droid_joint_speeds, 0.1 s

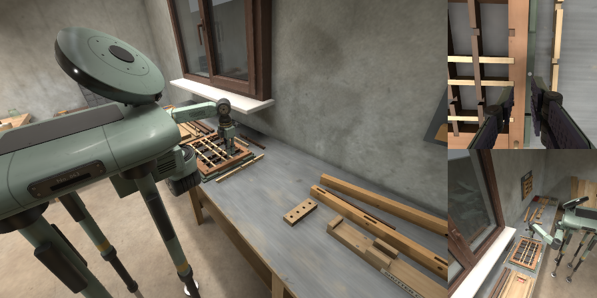R joints -95 104 74 124 70 95 -34, 549 187 101, 0 1 -100, 4 -100 -1, 21. Torso joints 564. Base. Camera 90 -610 672, 41 75 -52, 84 -53 -12

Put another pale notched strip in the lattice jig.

[0.48, 0.00, 0.31, 0.06, 0.18, -0.26, -0.45, 0.82, -0.001, 0.000, 0.000, 0.00]
